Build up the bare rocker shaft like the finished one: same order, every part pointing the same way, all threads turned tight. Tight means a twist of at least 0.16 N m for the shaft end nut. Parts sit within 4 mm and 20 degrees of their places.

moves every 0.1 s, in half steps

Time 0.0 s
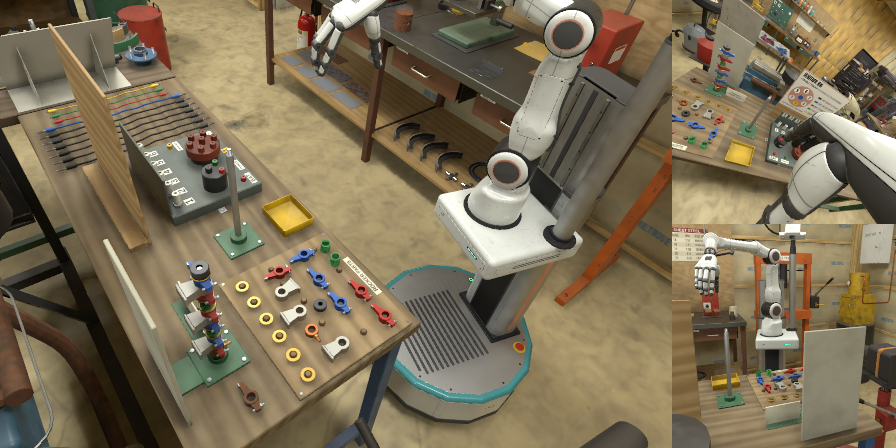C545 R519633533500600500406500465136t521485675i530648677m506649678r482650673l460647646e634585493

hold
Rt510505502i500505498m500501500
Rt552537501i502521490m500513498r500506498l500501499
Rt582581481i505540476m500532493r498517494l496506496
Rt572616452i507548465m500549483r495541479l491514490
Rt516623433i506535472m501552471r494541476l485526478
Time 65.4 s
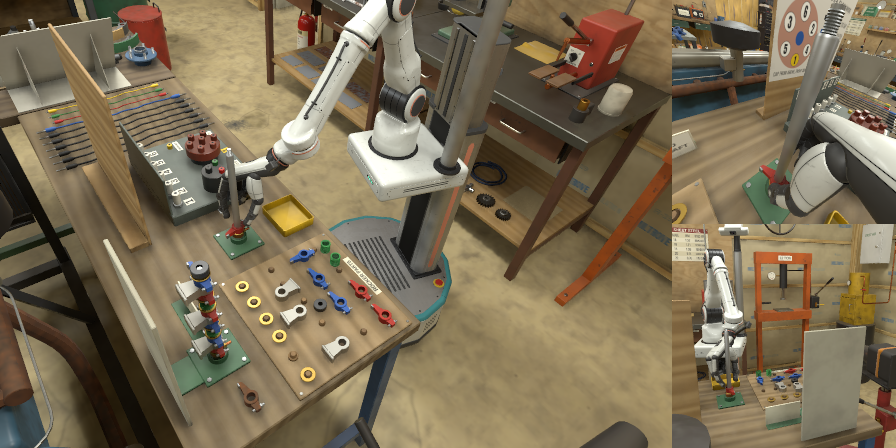C545 R448721475484592464409500540025t521534676i521600678m509562605r486557594l469556584e542592543

R502518502
R502536502
R502540502500500500500
R500526502
R502512502
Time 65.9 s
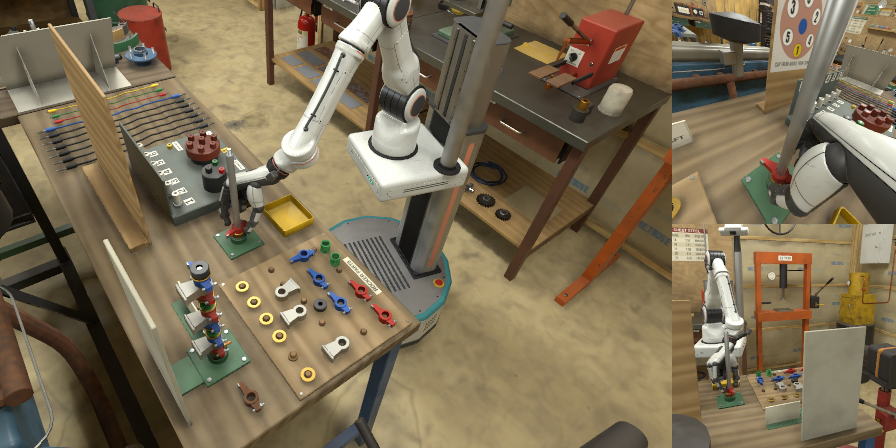C545 R448728475484592464408500540025t521534676i521600678m509562605r486557594l469556584e538594540

hold
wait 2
R500498502t500504500i500496500
hold
Rt500504500i500496500
Rt500503500i500496500
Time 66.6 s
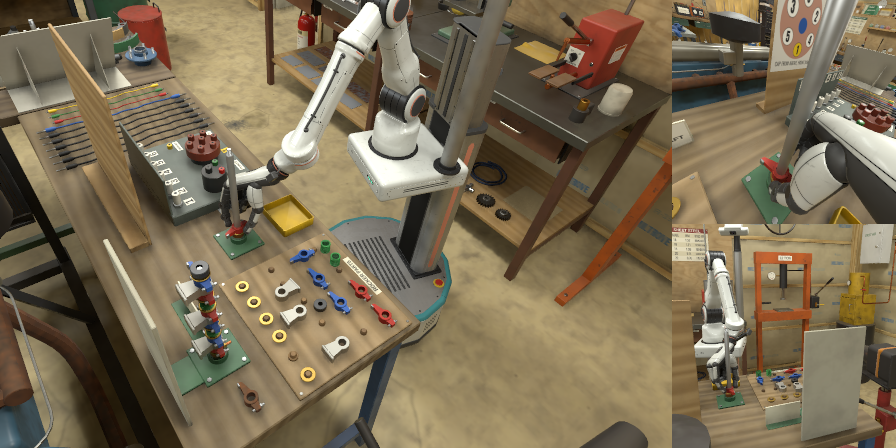C545 R448728475484592464408500540020t521538676i522596678m509562605r486557594l469556584e538595539

Rt500503500i500496500
Rt500503500i500496500
Rt500503500i500496500
Rt500503500i500496500
Rt500504500i500496500
Ri499500500
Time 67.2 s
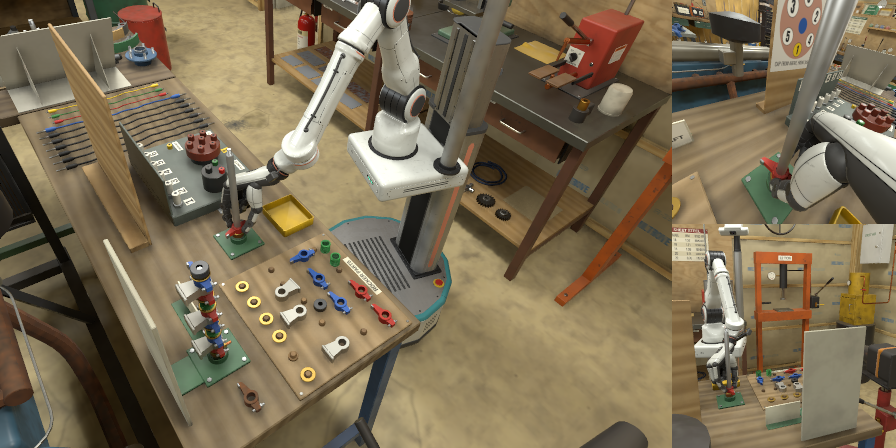C545 R448728475484592464408500540012t521543677i522591678m509562605r486557594l469556584e538595539

Rt500501499i500497499
Rt501505498i501492498m500500497r500501498l501500498
Rt501510497i502487496m500499495r500500496l501501496
Rt501511498r500500496
Rm500500495r500500496l501501496
Ri501489497m500500495r500500496l501501497
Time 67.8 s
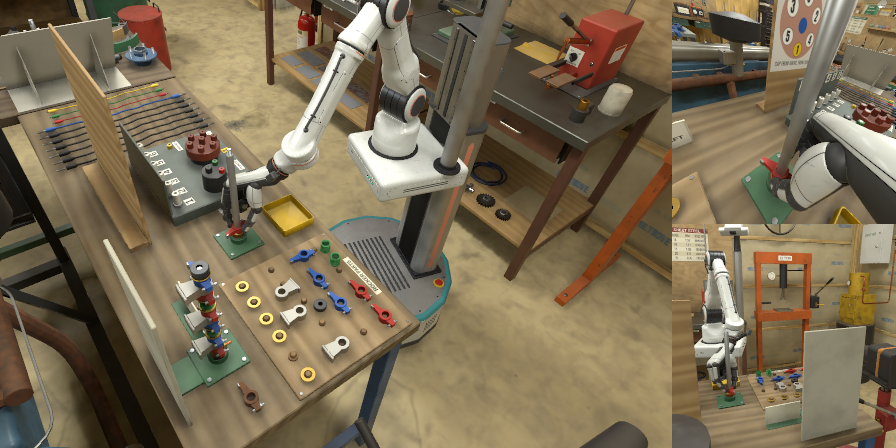C545 R448729475484592464408500540010t522543676i522589678m509561601r486557590l470557580e538595539

R502494502r500500496l501501497
R502490502500504500500m500500496r500501496l500501497
R502490502500510500500t501510497m500500496r500501496l500501497
R502492500500520500500
R502496500500528500500m500500496r499501496l500501497
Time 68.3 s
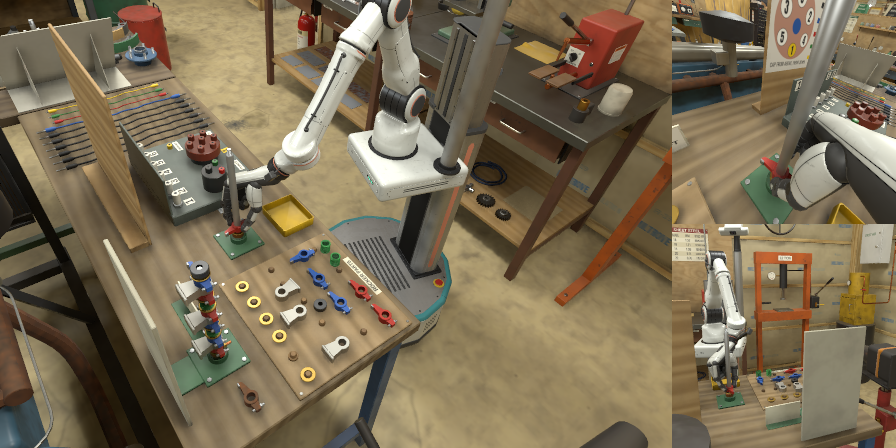C545 R448727475482592466412500547010t522544676i522590678m509562593r486558583l470559575e538595538

R504496498500534502500
R504498498500536500500m500501497r499501497
R504498498500538500500m500502498r500502498l500500499
R504498498500536500500
R504498498502536500500
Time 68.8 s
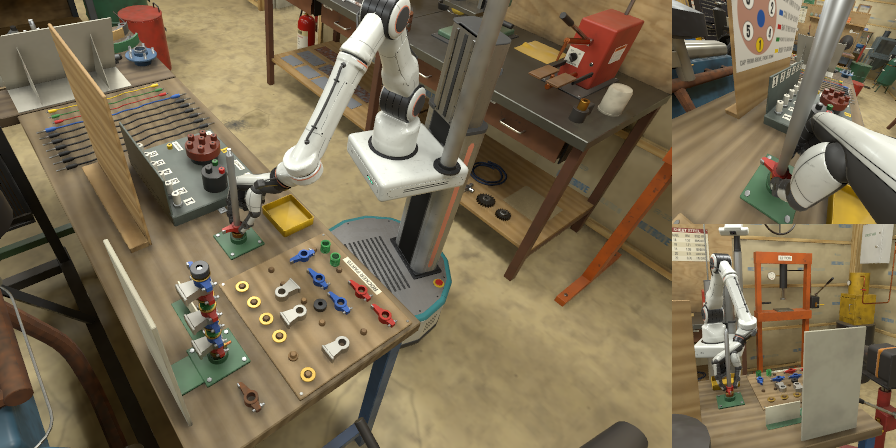C545 R448727475471592473433500574011t522544676i522590678m510563589r486560580l469559572e537599530

R502498498502538500500
R502498498500538500500
R502498498500536500500
R500498498500538500500
R500498498500538500500
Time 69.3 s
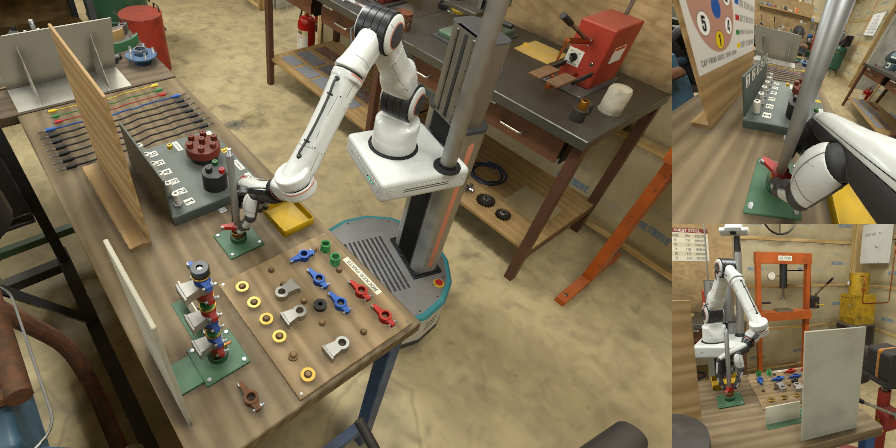C545 R448727474464592486463500593011t522544676i522590678m510564589r486560579l469559572e534606521

R500498498500538500500
R500496498500536500500
R500498498500536500500
R500498498498536500500
R500498498498536500500
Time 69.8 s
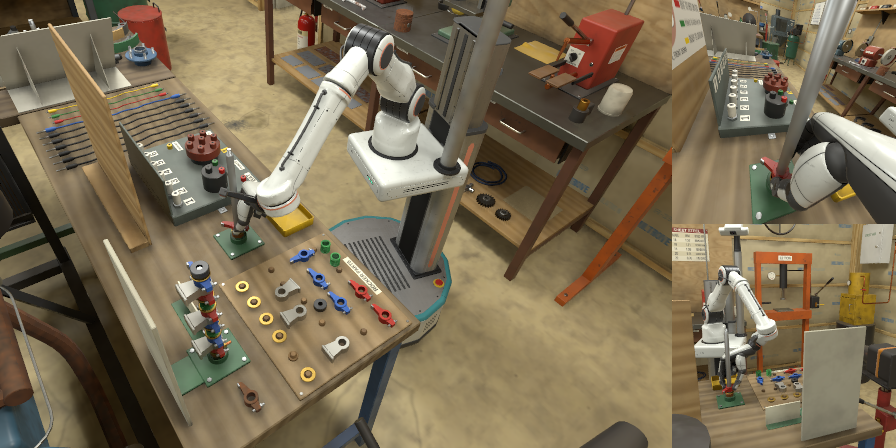C545 R448727474461592499497500600011t522544676i522590678m510564589r486560579l469559572e528615514

R500498498500538500500
R498498498500538500500t500510498i502488497r499501500
R498498498500536502500
R498498498500536502500
R498498500500536500500
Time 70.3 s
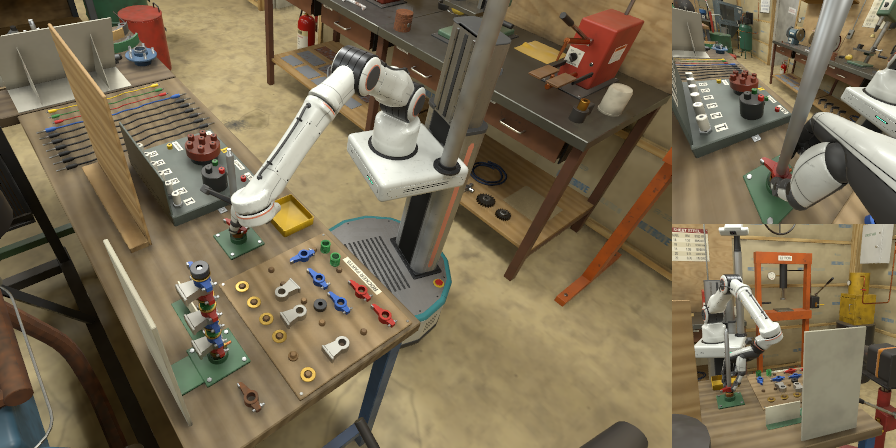C545 R448727474462592512529500596011t521544676i522590678m510564589r485561579l469559572e521626508

R498498500500536500500
R498498500498534500500
R498500500498532500500
R498502500500524500500
R500506500500514500500
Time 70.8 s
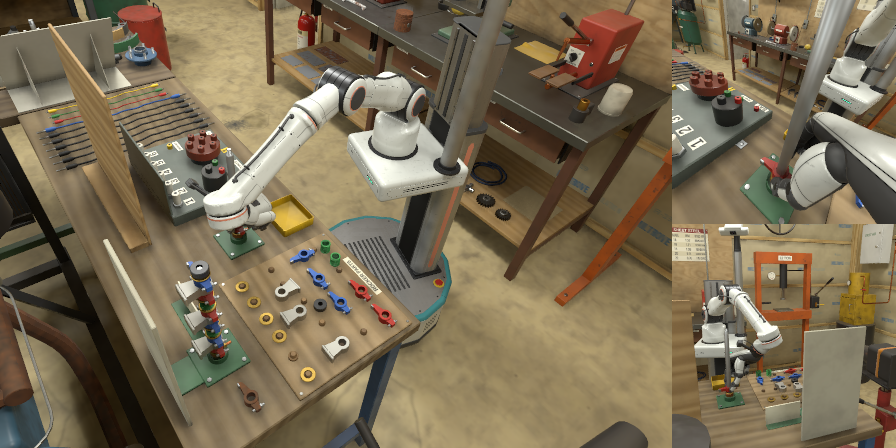C545 R448728474469592523559500581011t521544676i522590678m510564589r485561580l469559572e514638505

R500504502500506502500
hold
R500498502
hold
hold
Rt500505499i501494499
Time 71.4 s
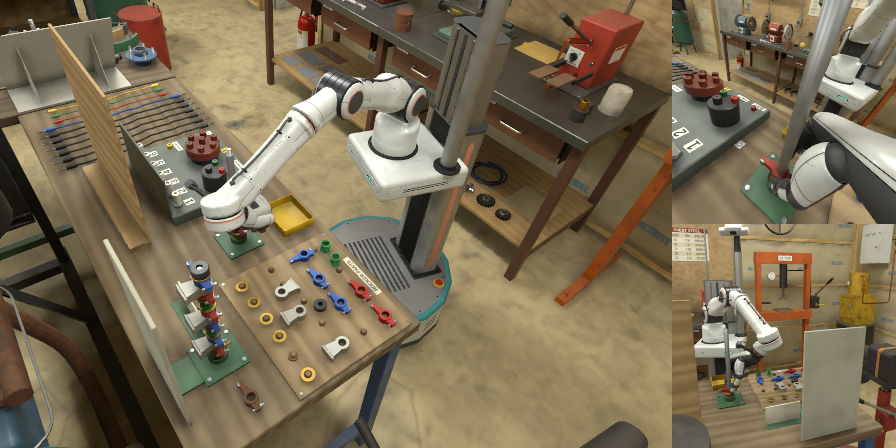C545 R448728474469592524561500579011t521544676i522590678m510564589r485561580l469559572e514639505

Rt500499500i500499500
Ri500501500
Rt500498500i500501500
Rt500498500i500502500
Rt500497500i500502500
Rt501493500i500507499m500499506r500500504l501498504
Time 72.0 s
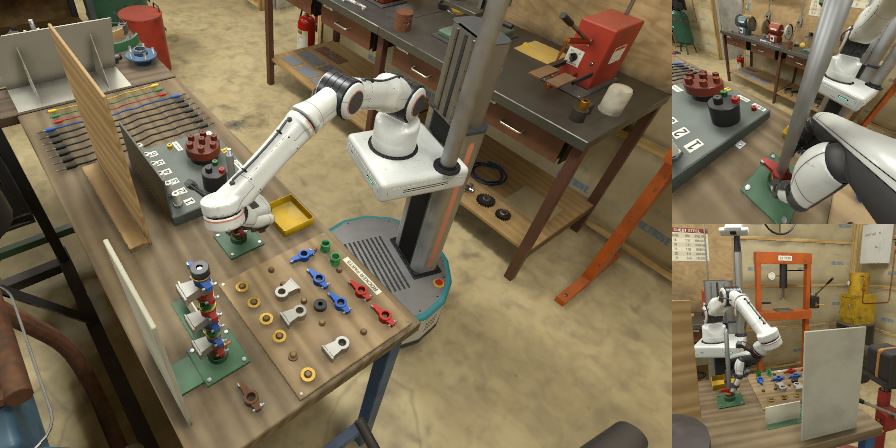C545 R448728474469592524561500579016t520541676i522593678m510564589r485561580l469559572e514639505

Rt501493500i500505499r500499506l500498504
Ri500504500m499499508r501495507l501497508
Rm499500509r500497508l500499505
R504488502m500500504r500501505l501500505
R504470500m500500503r500501505l501500502
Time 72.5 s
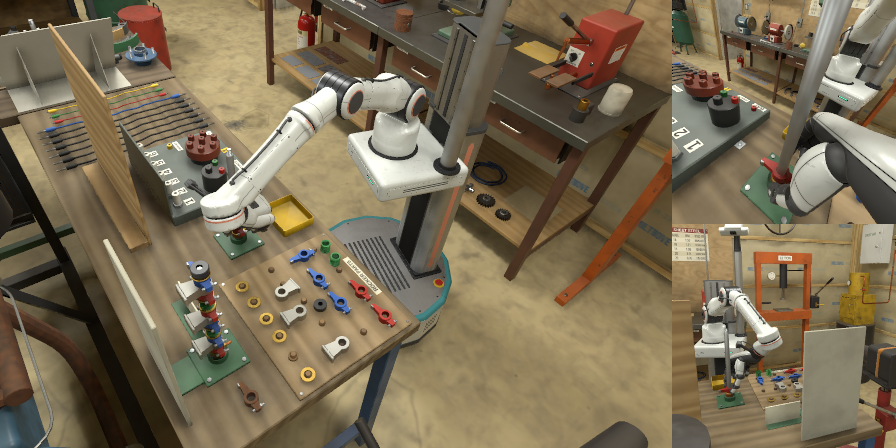C545 R448728474469592524561500579025t521535676i522600678m509562600r486557589l469556580e514639505

R510456494500496500500m500500503r500500503l501500502
R523458485500488498500r500499502l500500502
R537460474500480500500m500500503r500499502l500500502
R550458462500470500500m500500503
R556462455500464500500l501499501
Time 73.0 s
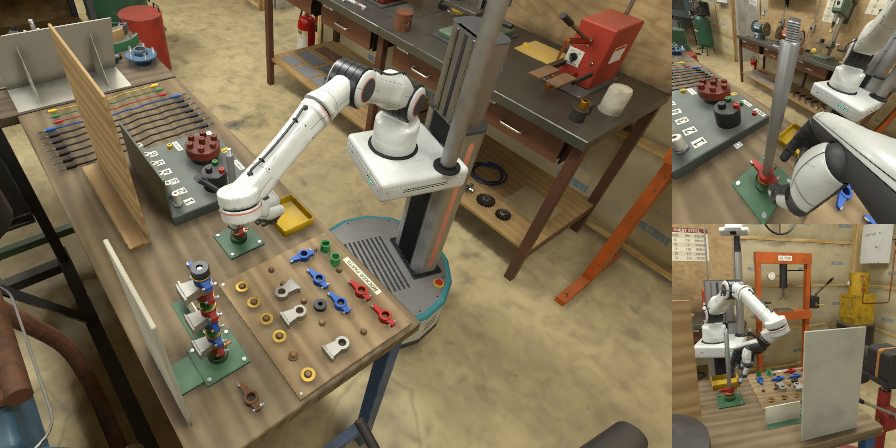C545 R455717467466592519549500587025t521534676i522599678m509562604r486557594l469556584e521630505

R557472449500464500500l501499501
R553488447500464500500
R549502442500462500500
R547512442500462500500
R543516442500464500500
